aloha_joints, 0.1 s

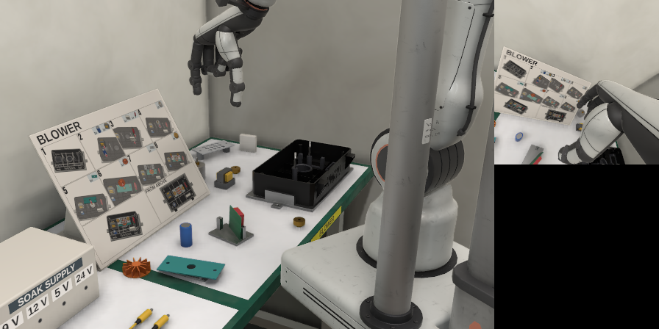R joints -10 -17 122 -5 44 -15, 520 121 316, -1 6 -100, 98 19 0, 72, tips 22 2 177, 22 128 178, 9 62 106, -14 57 94, -30 55 85. Torso joints 505. Camera -547 705 632, 79 -49 -37, -53 -85 0
[-0.170, -0.294, 2.131, -0.094, 0.768, -0.263, 0.53, 0.022, 0.002, 0.177, 0.022, 0.128, 0.178, 0.009, 0.062, 0.106, -0.014, 0.057, 0.094, -0.030, 0.055, 0.085, 0.505]

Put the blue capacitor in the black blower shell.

[-0.166, -0.251, 2.191, 0.233, 0.725, -0.619, 0.41, 0.022, 0.014, 0.177, 0.022, 0.116, 0.178, 0.009, 0.062, 0.106, -0.014, 0.057, 0.095, -0.030, 0.055, 0.085, 0.505]
